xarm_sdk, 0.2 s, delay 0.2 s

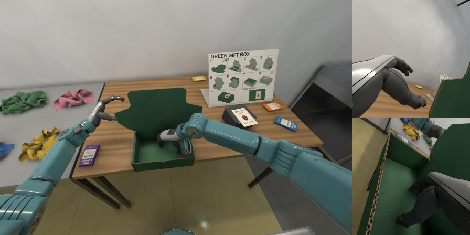R 483 -28 797, 0 2 -100, 55 83 2, 71, tips 15 1 124, 21 86 126, 4 88 125. L 629 160 937, 13 -98 -13, -91 -7 -40, 75, tips 15 -2 125, 21 -92 126, 5 -92 125. Base. Head -8 47. Camera 146 -12 1360, 68 -10 -73, -15 -99 0
right.set_servo_cartesian([483.3, -28.4, 796.6, 179.1, -0.5, 146.6])
right.set_gripper_position(629)
right.move_thumb(15.2, 1.0, 123.8)
right.move_index(21.2, 85.9, 125.7)
right.move_middle(4.3, 88.1, 124.8)
left.set_servo_cartesian([629.5, 160.3, 937.4, -108.5, -64.9, -155.6])
left.set_gripper_position(663)
left.move_thumb(15.0, -2.0, 124.5)
left.move_index(21.1, -91.6, 125.5)
left.move_middle(4.5, -92.1, 125.1)
base.move(0.0, 0.0, 0.0)
head.move(-8.5, 47.0)

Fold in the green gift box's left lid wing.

right.set_servo_cartesian([481.6, -30.8, 781.7, 179.3, -0.4, 146.7])
right.set_gripper_position(602)
right.move_thumb(15.2, 5.4, 124.6)
right.move_index(21.2, 88.2, 125.8)
right.move_middle(4.3, 88.6, 125.0)
left.set_servo_cartesian([618.7, 160.4, 935.2, -108.5, -65.0, -155.6])
left.set_gripper_position(662)
left.move_thumb(15.1, -1.4, 124.7)
left.move_index(21.1, -92.0, 125.5)
left.move_middle(4.5, -92.5, 125.1)
base.move(0.0, -0.1, 0.0)
